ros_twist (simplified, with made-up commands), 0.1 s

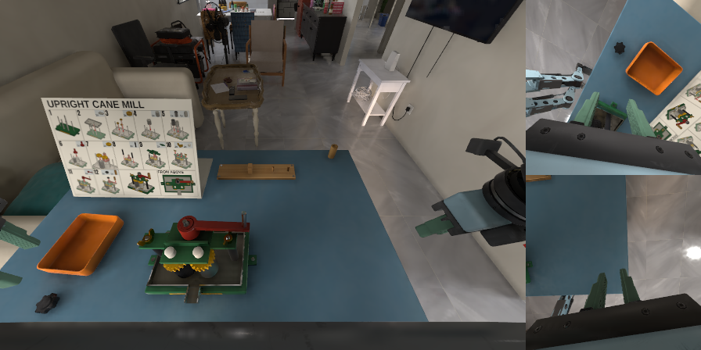R 341 -312 188, 18 4 -98, 17 -99 -1, 24. L 281 385 201, -1 0 -100, 96 29 -1, 49. Base. Head 0 48. Camera 184 0 509, 67 0 -74, 0 -100 0

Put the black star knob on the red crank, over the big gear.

right_twist: {linear: {x: 0.000, y: 0.000, z: 0.000}, angular: {x: 0.00, y: 0.00, z: 0.00}}
right_gripper: {position: 0.024}
left_twist: {linear: {x: -0.039, y: 0.108, z: -0.174}, angular: {x: -0.02, y: 0.01, z: 0.57}}
left_gripper: {position: 0.049}
cmd_vel: {linear: {x: 0.000, y: 0.000}, angular: {z: 0.00}}
head: {pan: 0.00, tilt: 0.00}
